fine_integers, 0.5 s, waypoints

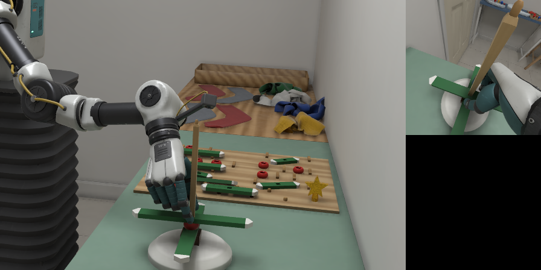R 615 -550 95, 39 4 -92, 0 -100 -4, 23, tips 15 20 125, 15 74 125, 7 44 74, -10 40 66, -21 39 59. Base. Camera 748 -1514 513, -12 96 -27, 99 14 5
61526,-55014,9523,-30362,169,-6214,2343,1542,2014,12463,1478,7353,12514,667,4362,7376,-982,3998,6581,-2112,3911,5915,0,0,0

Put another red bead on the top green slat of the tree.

59683,-55019,12021,-30373,142,-6218,2331,1555,2091,12489,1470,7342,12510,665,4370,7395,-987,3990,6593,-2082,3906,5914,-5,0,-4
